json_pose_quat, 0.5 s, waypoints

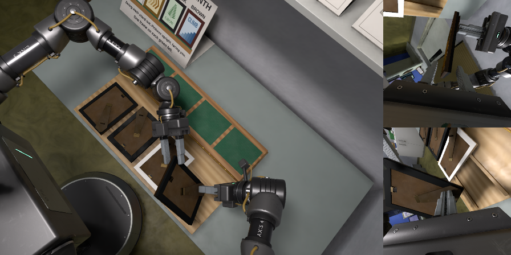R 470 -276 172, -50 59 -64, 63 -27 -73, 2. L 442 -157 253, -47 -81 -36, 47 -57 67, 46. Base. Camera 308 -300 1108, 26 21 -94, 77 -63 8
{"right": {"position": [0.470, -0.276, 0.172], "rotation": [0.416, -0.793, -0.438, 0.083], "gripper": 0.002}, "left": {"position": [0.442, -0.157, 0.253], "rotation": [0.451, 0.818, 0.099, -0.343], "gripper": 0.046}, "base": [0.000, 0.000, 0.000]}

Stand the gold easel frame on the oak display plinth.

{"right": {"position": [0.470, -0.275, 0.173], "rotation": [0.418, -0.792, -0.437, 0.084], "gripper": 0.000}, "left": {"position": [0.435, -0.168, 0.248], "gripper": 0.006}}
